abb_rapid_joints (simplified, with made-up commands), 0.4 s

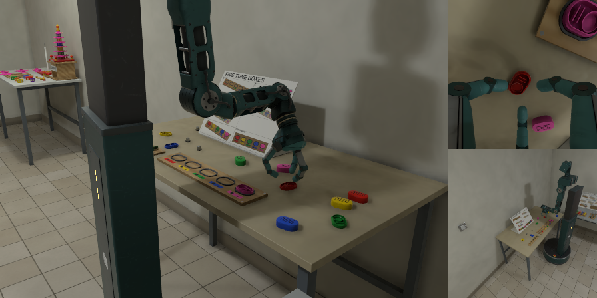R joints -6 -2 94 -40 -95 -88, 369 -43 36, 0 0 -100, -1 100 0, 55, tips 0 -36 141, 31 18 141, -31 18 141. Torso joints 779. Base. Camera -328 -909 495, 46 83 -32, 88 -48 0
MoveAbsJ [-5.6,-1.6,93.8,-40.1,-94.7,-87.7], v10, fine, tool0;
g_MoveTo 54.6;
Set_thumb [0.0,-35.6,141.3];
Set_index [30.6,17.6,140.8];
Set_middle [-31.0,17.9,141.5];
Set_torso [778.9];
Set_base [0.0,0.0,0.0];

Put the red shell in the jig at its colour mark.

MoveAbsJ [-5.5,-0.8,87.5,-39.9,-90.4,-84.2], v80, fine, tool0;
g_MoveTo 55.0;
Set_thumb [0.0,-35.6,141.5];
Set_index [30.9,18.1,141.4];
Set_middle [-31.3,17.6,141.7];
Set_base [-0.1,0.0,0.0];
